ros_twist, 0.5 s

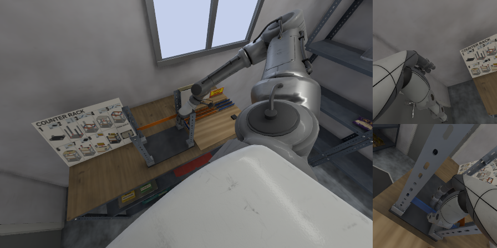R 447 -356 985, -1 -2 -100, 19 98 -2, 15, tips 16 35 134, 25 67 135, 7 65 135, -12 66 131. L 537 441 1434, 0 0 -100, -100 0 0, 104, tips 9 10 133, 25 -112 135, 7 -113 135, -11 -113 131. Base. Head -42 53. Camera 110 -49 1591, 44 -40 -80, -67 -74 0

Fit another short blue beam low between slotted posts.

right_twist: {linear: {x: 0.005, y: 0.017, z: 0.086}, angular: {x: 0.00, y: 0.00, z: 0.00}}
right_gripper: {position: 0.015}
right_thumb: {thumb_x: 0.000, thumb_y: 0.000, thumb_z: 0.000}
right_index: {index_x: 0.000, index_y: 0.000, index_z: 0.000}
right_middle: {middle_x: 0.000, middle_y: 0.000, middle_z: 0.000}
right_ring: {ring_x: 0.000, ring_y: 0.000, ring_z: 0.000}
left_twist: {linear: {x: 0.000, y: 0.000, z: 0.000}, angular: {x: 0.00, y: 0.00, z: 0.00}}
left_gripper: {position: 0.104}
left_thumb: {thumb_x: 0.000, thumb_y: 0.000, thumb_z: 0.000}
left_index: {index_x: 0.000, index_y: 0.000, index_z: 0.000}
left_middle: {middle_x: 0.000, middle_y: 0.000, middle_z: 0.000}
left_ring: {ring_x: 0.000, ring_y: 0.000, ring_z: 0.000}
cmd_vel: {linear: {x: 0.000, y: 0.000}, angular: {z: 0.000}}
head: {pan: 0.00, tilt: 0.00}
